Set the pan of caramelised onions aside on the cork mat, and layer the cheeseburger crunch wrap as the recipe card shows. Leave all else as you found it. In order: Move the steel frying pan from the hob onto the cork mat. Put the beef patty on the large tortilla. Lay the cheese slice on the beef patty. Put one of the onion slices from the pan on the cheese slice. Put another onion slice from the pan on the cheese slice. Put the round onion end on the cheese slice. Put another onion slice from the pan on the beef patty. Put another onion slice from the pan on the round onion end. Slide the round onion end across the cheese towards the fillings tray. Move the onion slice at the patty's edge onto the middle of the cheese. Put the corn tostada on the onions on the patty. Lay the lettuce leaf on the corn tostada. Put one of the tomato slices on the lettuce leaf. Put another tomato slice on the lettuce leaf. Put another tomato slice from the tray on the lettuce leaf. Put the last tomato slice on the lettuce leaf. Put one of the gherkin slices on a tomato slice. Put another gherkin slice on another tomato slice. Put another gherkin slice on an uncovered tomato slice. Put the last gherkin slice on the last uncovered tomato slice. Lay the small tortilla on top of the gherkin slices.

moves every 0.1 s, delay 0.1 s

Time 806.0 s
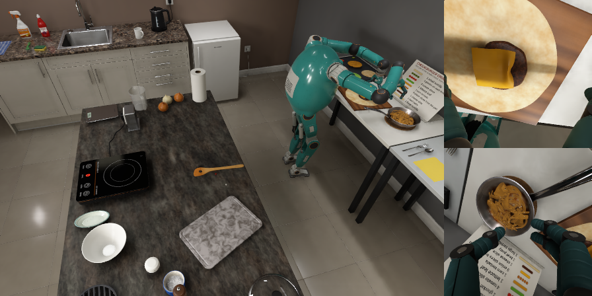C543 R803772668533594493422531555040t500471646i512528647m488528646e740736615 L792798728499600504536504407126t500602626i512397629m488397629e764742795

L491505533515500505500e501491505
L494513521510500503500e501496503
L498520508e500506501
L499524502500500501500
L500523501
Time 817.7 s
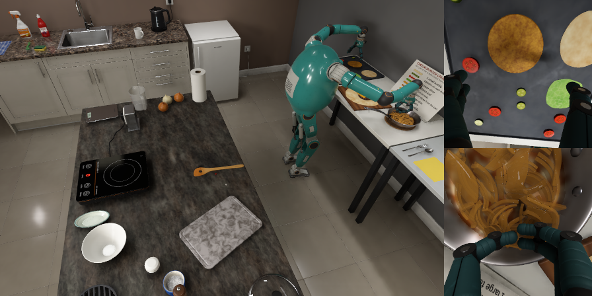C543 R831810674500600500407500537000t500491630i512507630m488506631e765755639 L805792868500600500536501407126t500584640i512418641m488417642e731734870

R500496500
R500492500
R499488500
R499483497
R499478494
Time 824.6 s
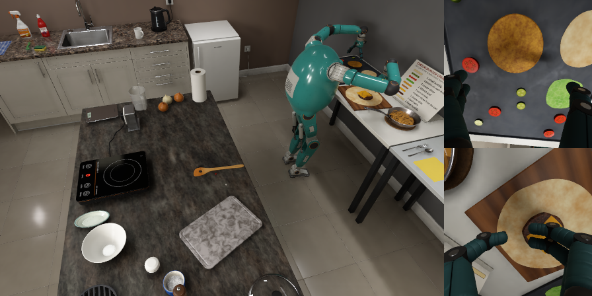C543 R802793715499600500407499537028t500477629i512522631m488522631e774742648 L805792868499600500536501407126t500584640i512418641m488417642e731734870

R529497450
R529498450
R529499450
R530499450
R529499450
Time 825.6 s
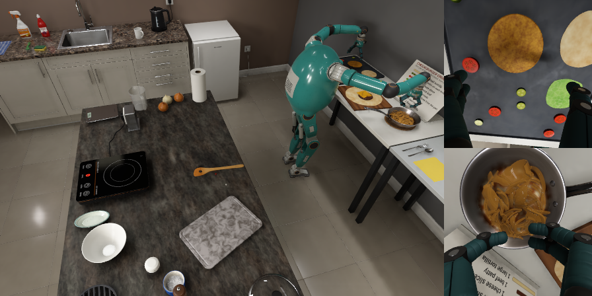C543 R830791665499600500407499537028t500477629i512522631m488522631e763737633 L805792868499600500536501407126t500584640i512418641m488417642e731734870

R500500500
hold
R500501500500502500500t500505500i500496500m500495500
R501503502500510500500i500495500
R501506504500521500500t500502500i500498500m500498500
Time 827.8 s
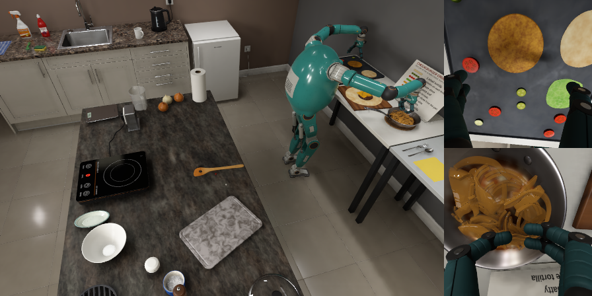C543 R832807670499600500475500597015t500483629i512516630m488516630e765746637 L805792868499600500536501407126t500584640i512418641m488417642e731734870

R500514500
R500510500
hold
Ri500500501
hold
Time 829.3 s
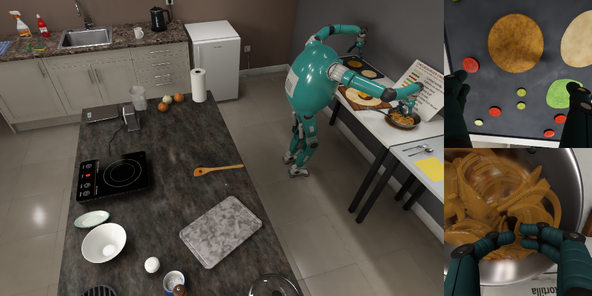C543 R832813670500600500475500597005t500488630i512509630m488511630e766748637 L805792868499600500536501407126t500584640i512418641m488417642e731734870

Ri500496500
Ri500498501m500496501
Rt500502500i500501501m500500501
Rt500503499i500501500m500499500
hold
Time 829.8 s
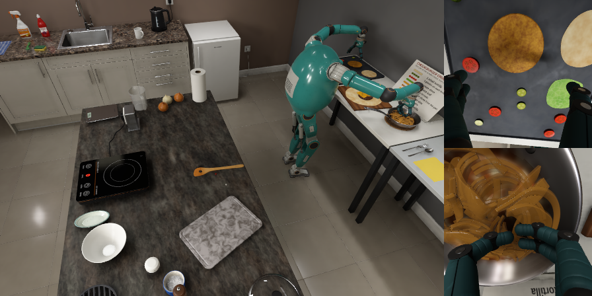C543 R832813670500600500475500597003t500486630i512504630m488508630e765748637 L805792868499600500536501407126t500584640i512418641m488417642e731734870

Rm500499500
hold
hold
R500501498
R500497498
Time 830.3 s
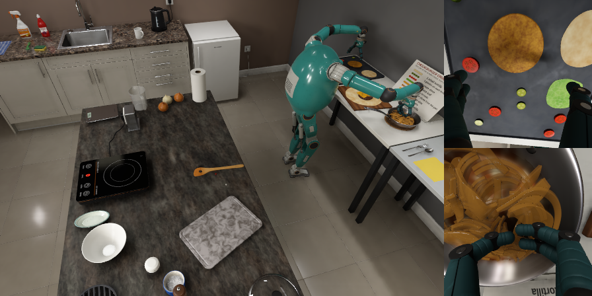C543 R832813670500600500475500597002t500487629i512505629m488508629e765748637 L805792868499600500536501407126t500584640i512418641m488417642e731734870

R500496499
R500496500t500501500i500500501
hold
R500498500
R500498500
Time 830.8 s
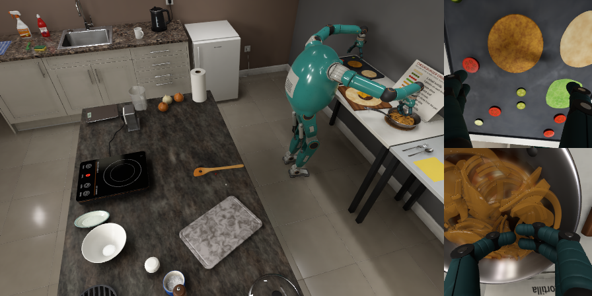C543 R832812670499600500475500597000t500489629i512505630m488507630e765747637 L805792868500600500536501407126t500584640i512418641m488417642e731734870

R500498500
R500499501
R500499500
R500499500
R500498500
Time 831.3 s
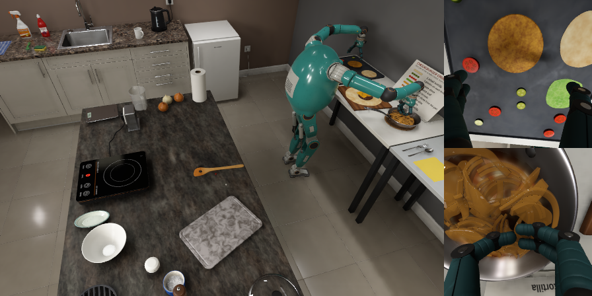C543 R832811670499600500475500597000t500489629i512505630m488507630e765747637 L805792868500600500536501407126t500584640i512418641m488417642e731734870

R500497500
R500495500
R500492500
R499488500
R499482498
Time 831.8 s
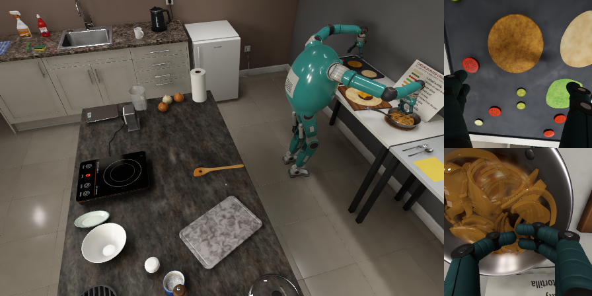C543 R832807670499600500475500597000t500489629i512505630m488507630e765745637 L805792868500600500536501407126t500584640i512418641m488417642e731734870

R499477496
R498474494
R498476494
R499485497
hold
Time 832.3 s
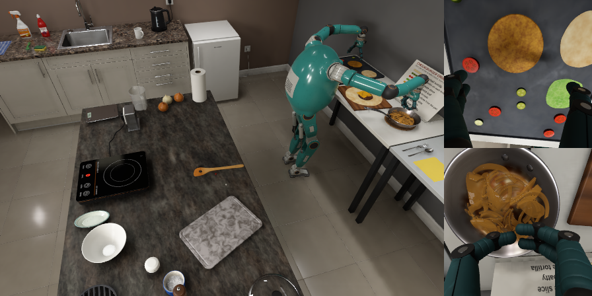C543 R831796668500600500475500597000t500489629i512505630m488507630e764740635 L805792868500600500536501407126t500584640i512418641m488417642e731734870

R500500500
hold
hold
hold
R493500513e501497500
R486499528
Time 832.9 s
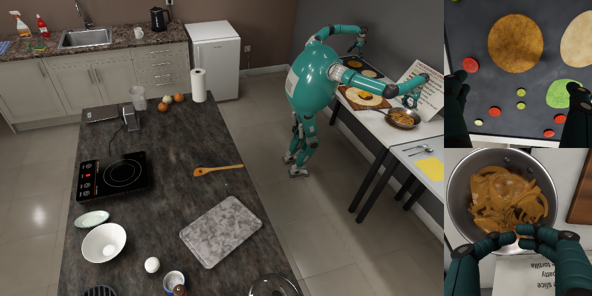C543 R831794667499600500475500597000t500489629i512505630m488507630e764740635 L805792868500600500536501407126t500584640i512418641m488417642e731734870

R479497541
R475497549
R474498552
R474500552500500501500
R473501552
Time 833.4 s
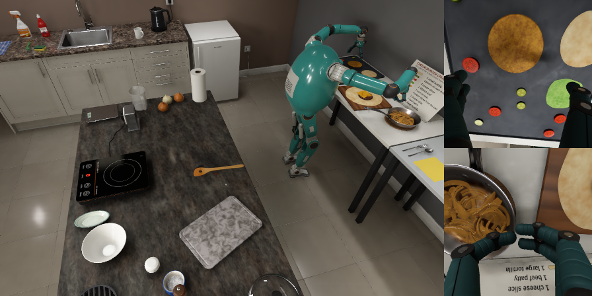C543 R820793690500600500475500597000t500489629i512505630m488507630e767740638 L805792868500600500536501407126t500584640i512418641m488417642e731734870

R473502552e515503523
R474502552
R474504552
R474505551
R475505549
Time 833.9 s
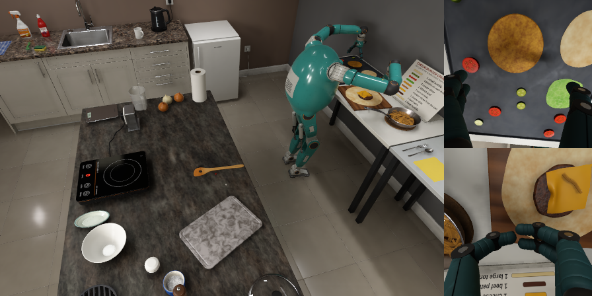C543 R804795722500600500475500597000t500489629i512505630m488507630e777744655 L805792868499600500536501407126t500584640i512418641m488417642e731734870

R479505541
R484504530
R492502515
R498501504
hold
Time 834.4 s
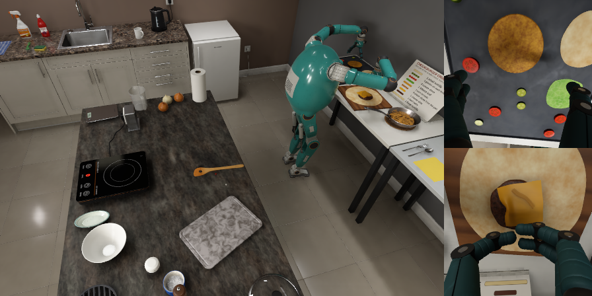C543 R795796739500600500475500597000t500489629i512505630m488507630e780746666 L805792868500600500536501407126t500584640i512418641m488417642e731734870

hold
hold
hold
R507498486500496500500t500499500i500501500m500501500
R515496470500492500500t500493501i500509501m500508501
R521495457500489500500t500486502i500518501m500516501
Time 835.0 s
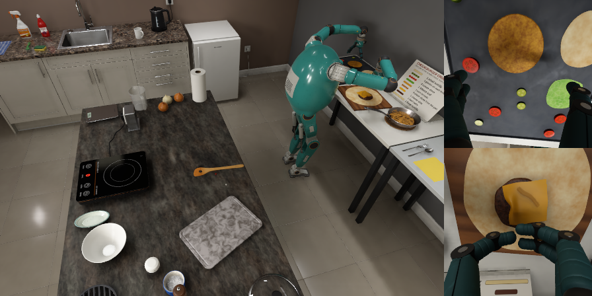C543 R798796732499600500469500595003t500487629i512507630m488509630e779746661 L805792868499600500536501407126t500584640i512418641m488417642e731734870

R525494449500487500500t500485501i500519500m500517501
R526494447500486500500t500490500m500512500
R527495446500485500500
R527496446500485500500e484488472
R527496446500485500500
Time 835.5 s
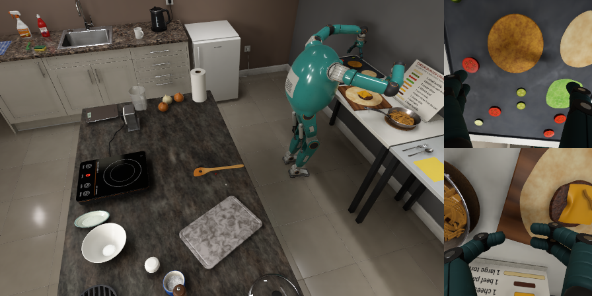C543 R811793706499600500448499585035t500473630i512525631m488525631e772742645 L805792868500600500536501407126t500584640i512418641m488417642e731734870

R527496446500485499500
R527498445500485499500
R526498446499485499500
R526498448499486499500
R521499457500488500500
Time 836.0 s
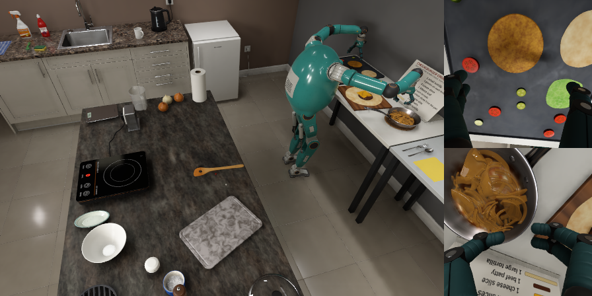C543 R826791676499600500426500567036t500473630i512526631m488526631e765738635 L805792868499600500536501407126t500584640i512418641m488417642e731734870

R516500468500491500500
R508500484499495499500
R503500496
R500500500
hold
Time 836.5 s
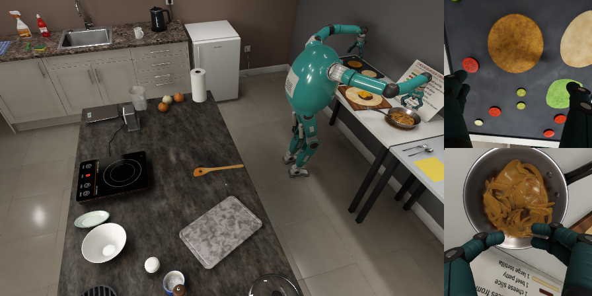C543 R832791664499600500419500559036t500473630i512526631m488526631e764738634 L805792868499600500536501407126t500584640i512418641m488417642e731734870

R498502499t500501500i500499500m500499500
R492509492500501500500
R485516484500502500500
R483519481
R485517483500501500500
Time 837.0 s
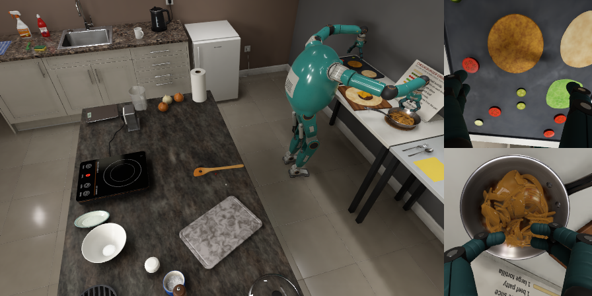C543 R826797658500600499420500560034t500474630i512525631m488525631e758739628 L805792868500600500536501407126t500584640i512418641m488417642e731734870

R491510490
hold
hold
hold
R500510499500499500500e500500500
R500520499500498500500t500501500
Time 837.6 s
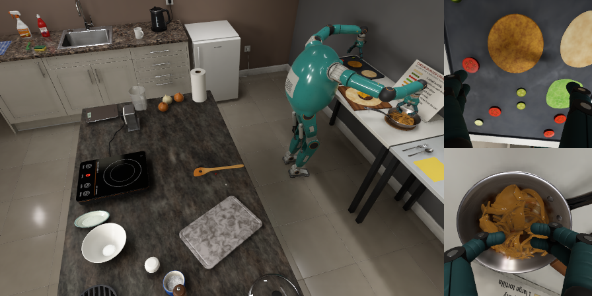C543 R824800656500600499420500561034t500474630i512525631m488525631e756739626 L805792868499600500536501407126t500584640i512418641m488417642e731734870

R500522499
R500519499
R499515500
R500511501
R500506500
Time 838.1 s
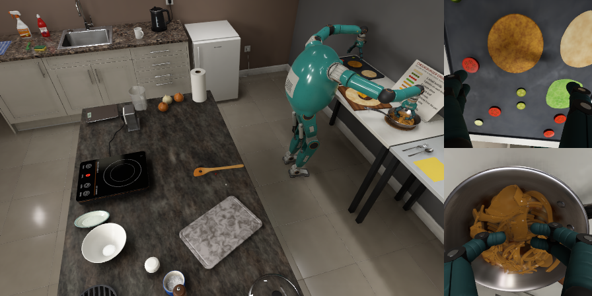C543 R824810655500600499419500559033t500474630i512525631m488525631e756743626 L805792868499600500536501407126t500584640i512418641m488417642e731734870

hold
hold
hold
hold
hold
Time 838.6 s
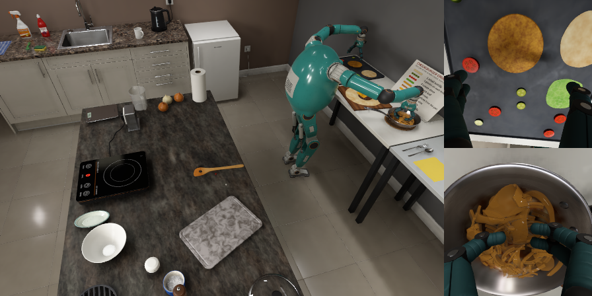C543 R824811655500600499419500559033t500475630i512525631m488525631e756743626 L805792868499600500536501407126t500584640i512418641m488417642e731734870

hold
hold
R500501500t500505500i500495500m500495500
R500502500
R500503500i500495500m500495500
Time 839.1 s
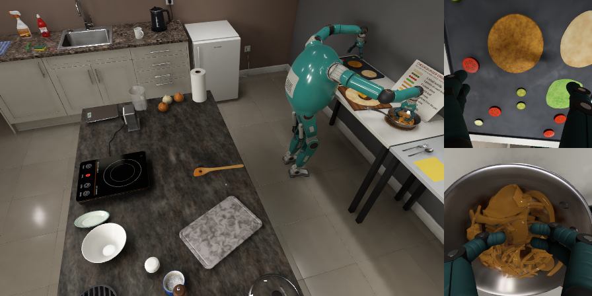C543 R824811655500600499419500559029t500477630i512523631m488523631e756743626 L805792868499600500536501407126t500584640i512418641m488417642e731734870

Rt500503500i500495500m500495500
R500503500i500495500m500495500
Rt500497500i500495500m500500501
Rt500499499i500500499m500499500
Rt500501498m500499499
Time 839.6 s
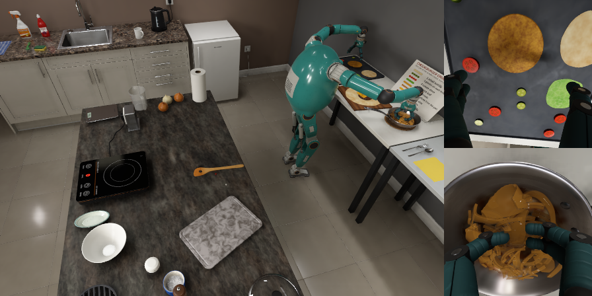C543 R824812655500600499419500559022t500479630i512517631m488518631e756744626 L805792868500600500536501407126t500584640i512418641m488417642e731734870

Rt500504499i500500499m500497499
Ri500499500m500498499
Rt500502500i500498500
hold
R500501500
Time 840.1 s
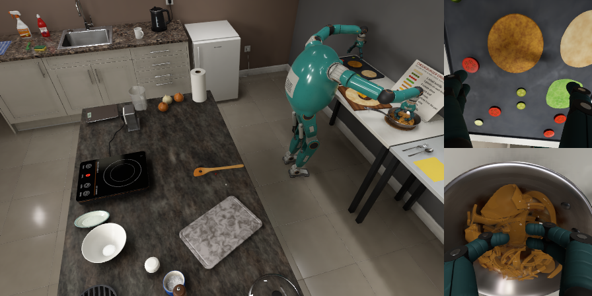C543 R824812655500600499419500559022t500479629i512517630m488518631e756744626 L805792868499600500536501407126t500584640i512418641m488417642e731734870

hold
hold
hold
hold
R500499500
R500497500t500501500
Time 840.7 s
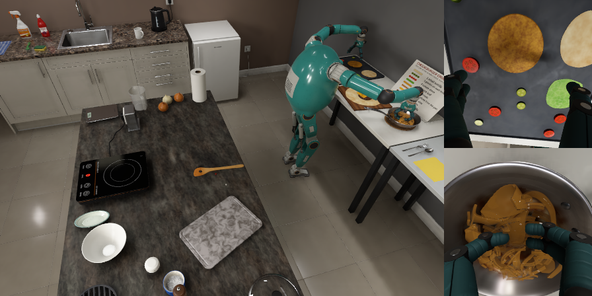C543 R824812655500600499419500559022t500479629i512517630m488518631e756744626 L805792868499600500536501407126t500584640i512418641m488417642e731734870

R500496500
R500497500m500499500
R500498500m500499500
R500498500
R500498500
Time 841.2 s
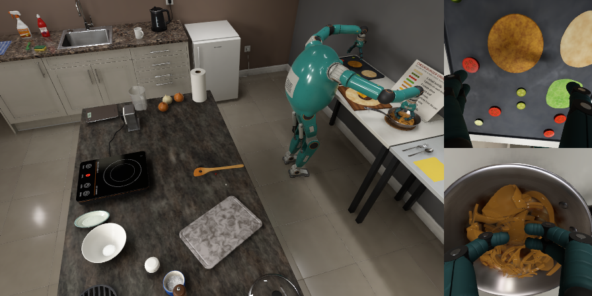C543 R824811655500600499419500559020t500479629i512517630m488517630e756743626 L805792868500600500536501407126t500584640i512418641m488417642e731734870

R500498500
R500498500
R500498500
R500498500
R500498500
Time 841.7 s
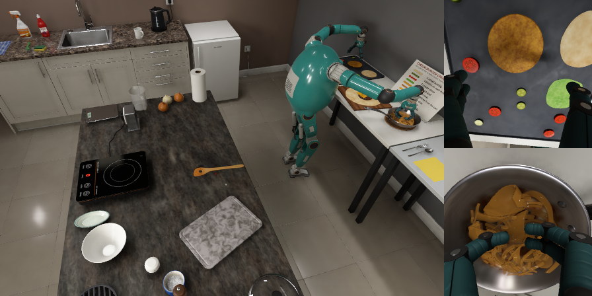C543 R824810655500600499419500559020t500479630i512517630m488517630e756743626 L805792868500600500536501407126t500584640i512418641m488417642e731734870

R500497500
R500495500
R500491500
R500488501
R501483502
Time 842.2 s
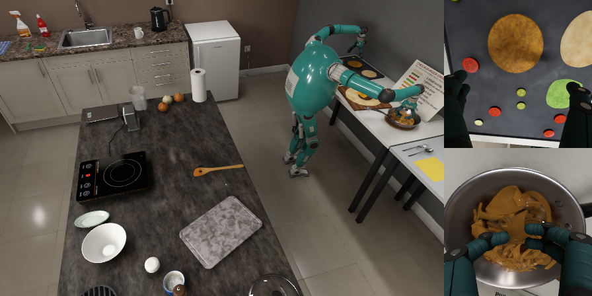C543 R824806655500600499419500559020t500479630i512517630m488517630e756741626 L805792868499600500536501407126t500584640i512418641m488417642e731734870

R502478502
R503475502
R503476502
R502485501500499501500
R501495501
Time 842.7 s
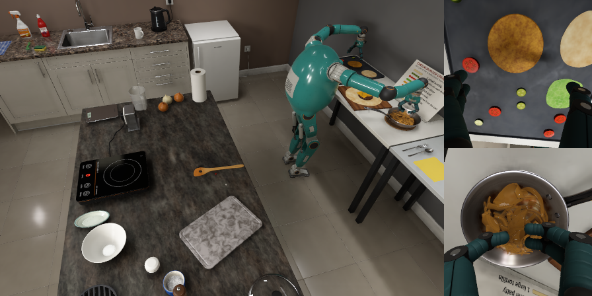C543 R825796656500600499419500559020t500479630i512517630m488517630e757737627 L805792868499600500536501407126t500584640i512418641m488417642e731734870

hold
hold
R494499513500509500500
R488498527500518500500
R484498537500524500500
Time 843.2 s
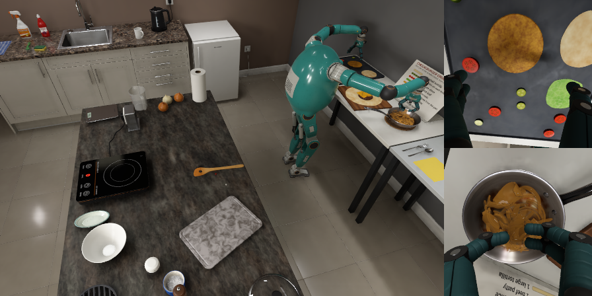C543 R824794659499600499422500563020t500479630i512517630m488517630e757737627 L805792867499600500536501407126t500584640i512418641m488417642e731734870

R482498544500529500500e506499506
R480498547500531500500e509499509
R480499547500531501500
R480501546500531501500
R480500546500532500500
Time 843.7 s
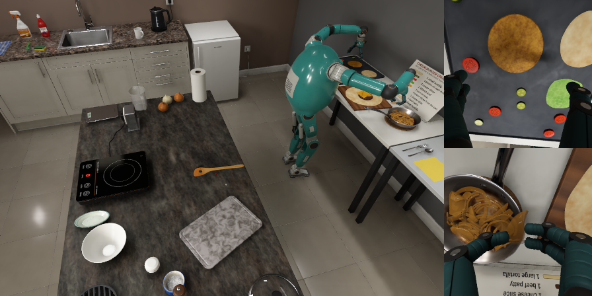C543 R813793685499600499470501596020t500479630i512517630m488517630e763738633 L805792868499600500536501407126t500584640i512418641m488417642e731734870

R480501547500532500500
R480502547500531501500
R481503547500531501500
R481504547500532500500
R480504546500532500500
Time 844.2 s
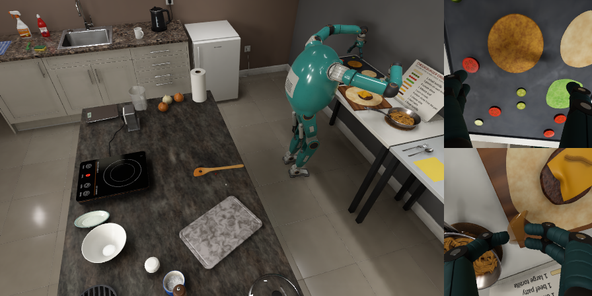C543 R802794712499600499529501596020t500479630i512517630m488517630e772743646 L805792868499600500536501407126t500584640i512418641m488417642e731734870

R481505544500530500500
R484504538501525500500e512504528
R488504528501519500500
R494502515500511500500
hold
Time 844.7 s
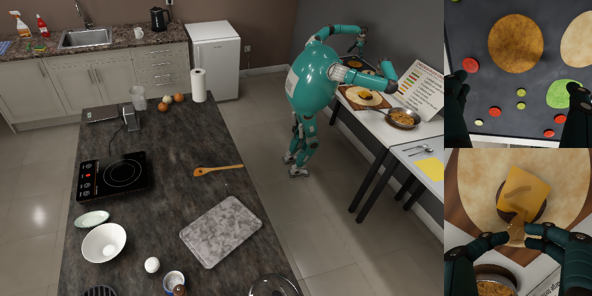C543 R794796731500600500567501574020t500479630i512517630m488517630e778745659 L805792868500600500536501407126t500584640i512418641m488417642e731734870

hold
hold
hold
hold
R502508509500504500500
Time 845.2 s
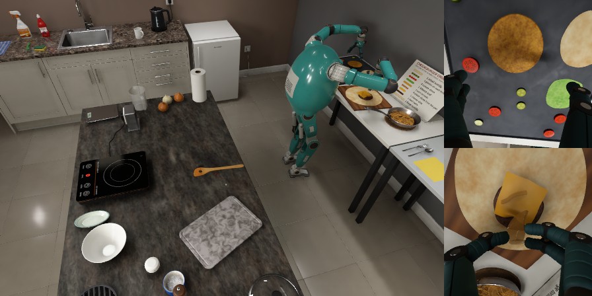C543 R794796732499600499570501572020t500479630i512517630m488517630e778746660 L805792868499600500536501407126t500584640i512418641m488417642e731734870

R503516517500507500500
R503520517500507500500
R503519513500505500500
R501519507500503500500
R500517503
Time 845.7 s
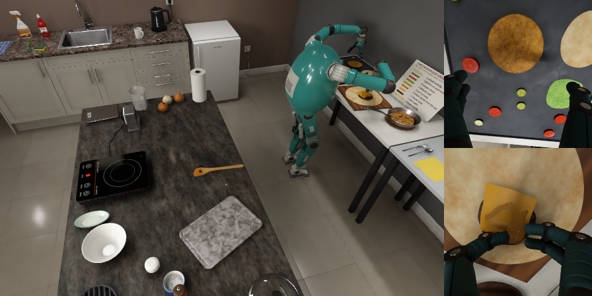C543 R795805739499600499576501565020t500479630i512517630m488517630e779751666 L805792868499600500536501407126t500584640i512418641m488417642e731734870

R500510500
R500503500
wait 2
Rt500501500
hold
Rt500499500i500501500m500501500
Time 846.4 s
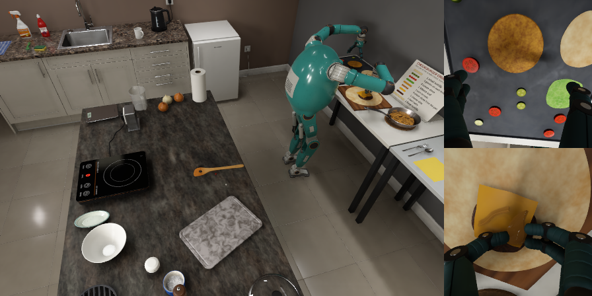C543 R795809739499600499577501564020t500479630i512517630m488517630e779753667 L805792868500600500536501407126t500584640i512418641m488417642e731734870

Rt500497500i500502500m500503500
Rt500496500i500504500m500504500
Rt500498500i500504500m500504500
hold
Ri500502500m500502500
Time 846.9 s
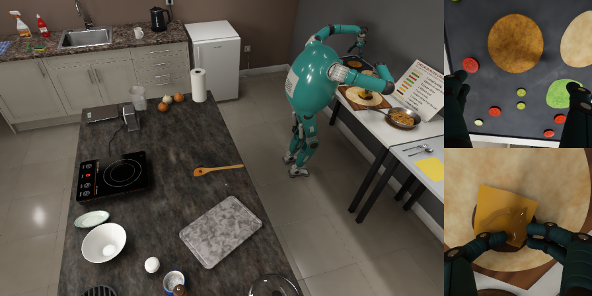C543 R795809739499600499577501564027t500476630i512520630m488520630e779753667 L805792868499600500536501407126t500584640i512418641m488417642e731734870

hold
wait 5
R500498500
R500486500
R501473498
R505468489
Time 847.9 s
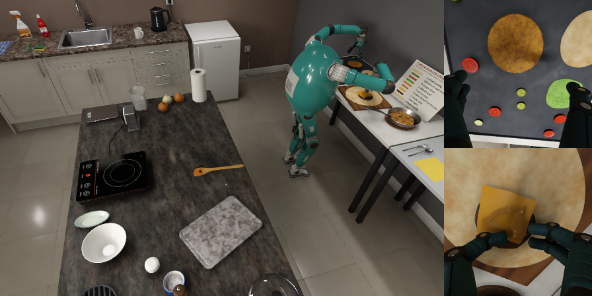C543 R795803739499600499577501564028t500476630i512522630m488522630e780750667 L805792868499600500536501407126t500584640i512418641m488417642e731734870

R510470478
R516481463
R522491452
R524495447
R524496447
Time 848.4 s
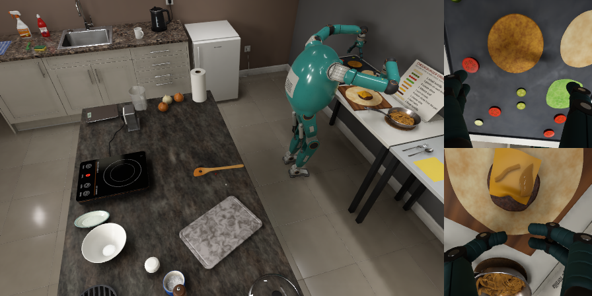C543 R803794721499600499577501564028t500476630i512522630m488522630e776744655 L805792868499600500536501407126t500584640i512418641m488417642e731734870

R524496447
R524497447e483489471
R524498447
R524498447500500499500
R524498447
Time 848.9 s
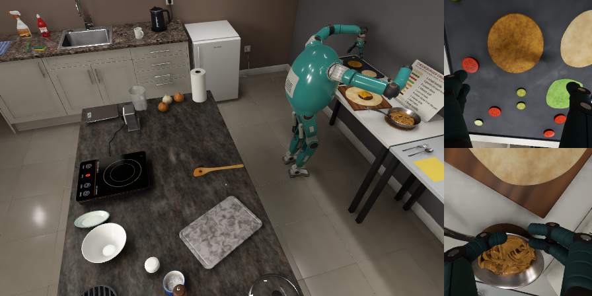C543 R818792688499600500577501564028t500476630i512522630m488522630e765739636 L805792868499600500536501407126t500584640i512418641m488417642e731734870

R524499446
R524499447500500500500
R523499450
R519500458
R514500469
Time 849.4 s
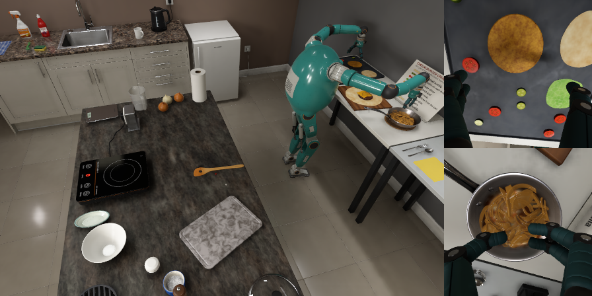C543 R830791660499600500577501564028t500476630i512522630m488522630e762738632 L805792868500600500536501407126t500584640i512418641m488417642e731734870

R507500484
R502500496
hold
hold
R494505505500499500500t500506499i500495500m500495500
